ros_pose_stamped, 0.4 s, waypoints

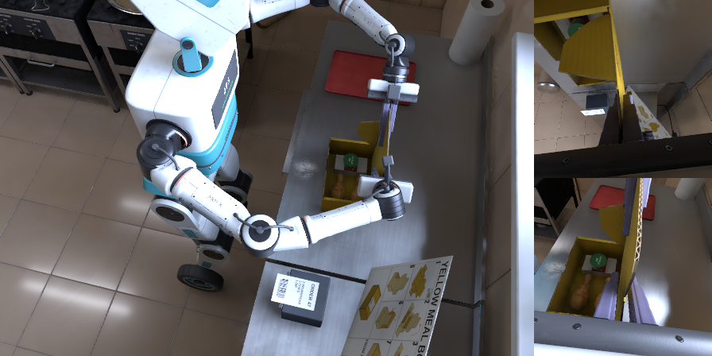R 583 -38 1018, -7 71 -70, 100 9 -1, 16. L 577 39 1062, 6 -72 -69, 100 9 0, 2. Base. Camera 475 -759 2185, -14 47 -87, 97 25 -2
right_pose: {position: {x: 0.5830, y: -0.0383, z: 1.0177}, orientation: {x: -0.623, y: -0.679, z: -0.260, w: 0.288}}
right_gripper: {position: 0.0164}
left_pose: {position: {x: 0.5766, y: 0.0386, z: 1.0618}, orientation: {x: 0.620, y: 0.680, z: -0.265, w: 0.288}}
left_gripper: {position: 0.0023}
base: {forward: 0.0000, left: 0.0000, turn_left: 0.000}

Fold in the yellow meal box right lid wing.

right_pose: {position: {x: 0.5911, y: -0.1102, z: 1.0023}, orientation: {x: -0.624, y: -0.678, z: -0.260, w: 0.288}}
right_gripper: {position: 0.0194}
left_pose: {position: {x: 0.5768, y: 0.0385, z: 1.0616}, orientation: {x: 0.619, y: 0.681, z: -0.264, w: 0.289}}
left_gripper: {position: 0.0000}
base: {forward: 0.0000, left: 0.0001, turn_left: 0.000}
